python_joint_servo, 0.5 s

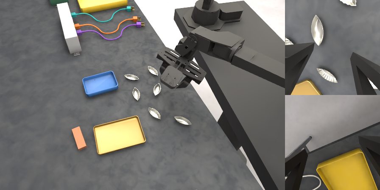R joints -39 2 86 -4 95 -37, 331 -709 204, -8 -2 -100, 4 100 -2, 66. L joints 56 39 55 -5 73 103, 394 -4 81, 19 -15 -97, -69 68 -24, 47. Camera 584 423 608, -13 -60 -79, -98 21 0
right.servo_j([-0.686, 0.039, 1.498, -0.065, 1.652, -0.652])
right.gripper.move(0.066)
left.servo_j([0.984, 0.674, 0.957, -0.079, 1.282, 1.798])
left.gripper.move(0.047)

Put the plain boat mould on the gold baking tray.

left.servo_j([1.014, 0.763, 0.932, -0.191, 1.145, 2.160])
